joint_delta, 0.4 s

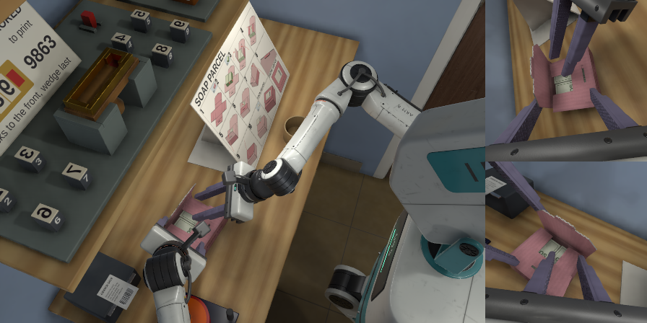R joints 100 19 -97 104 -125 67 68, 571 32 71, 67 25 -70, 42 -91 8, 44. L joints 93 48 -84 95 -80 61 -52, 570 118 78, 32 -52 -80, -92 3 -39, 94. Torso joints 203. Base. Camera 262 387 980, 26 -48 -84, -89 -46 -1

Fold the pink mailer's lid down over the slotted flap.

R518368485386521635562500 L493502494508484486503501
